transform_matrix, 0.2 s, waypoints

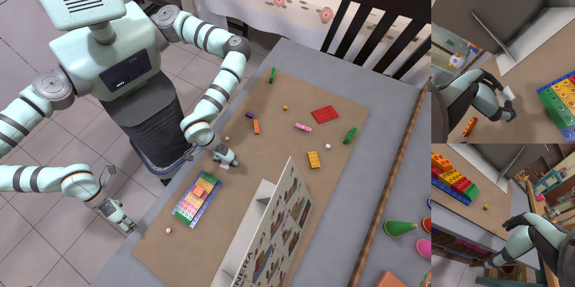R 543 -290 90, 0 0 -100, 100 0 0, 76, tips 12 -5 104, 17 84 105, 4 84 105. L 612 72 86, 0 -3 -100, -85 -53 1, 17, tips 14 -19 91, 14 -58 92, 5 -38 53. Base. Camera 833 -95 819, -38 23 -90, 63 78 -6
right matrix: -0.004 1.000 -0.002 0.543 1.000 0.004 -0.003 -0.290 -0.003 -0.002 -1.000 0.090; gripper: 0.076; thumb: 0.012 -0.005 0.104; index: 0.017 0.084 0.105; middle: 0.004 0.084 0.105
left matrix: 0.526 -0.850 0.001 0.612 -0.850 -0.526 -0.025 0.072 0.022 0.013 -1.000 0.086; gripper: 0.017; thumb: 0.014 -0.019 0.091; index: 0.014 -0.058 0.092; middle: 0.005 -0.038 0.053
base: 0.000 0.000 0.000

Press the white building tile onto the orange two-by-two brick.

right matrix: -0.005 1.000 -0.002 0.543 1.000 0.005 -0.001 -0.290 -0.001 -0.002 -1.000 0.090; gripper: 0.077; middle: 0.003 0.084 0.105
left matrix: 0.447 -0.895 0.005 0.614 -0.894 -0.447 -0.031 0.020 0.029 0.010 -1.000 0.089; gripper: 0.001; thumb: 0.014 -0.025 0.089; index: 0.015 -0.050 0.089
